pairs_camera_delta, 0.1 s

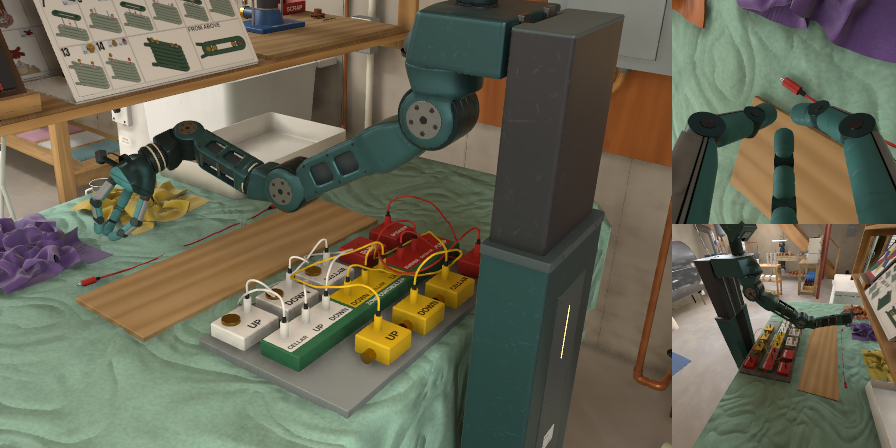R -451 11 1528, -47 88 3, 65 32 69, 15, tips 0 -16 152, 14 8 152, -14 8 152. Base. Camera 1549, 2 -91 -42

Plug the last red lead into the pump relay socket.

position x=+0 y=+4 z=+2 rotation rx=+0.1 ry=+0.1 rz=+0.0 grip=+1 thumb thumb_x=+0 thumb_y=+0 thumb_z=+1 index index_x=+0 index_y=+0 index_z=+0 middle middle_x=+0 middle_y=+0 middle_z=+0 | base forward=+0 left=+0 turn_left=+0.0
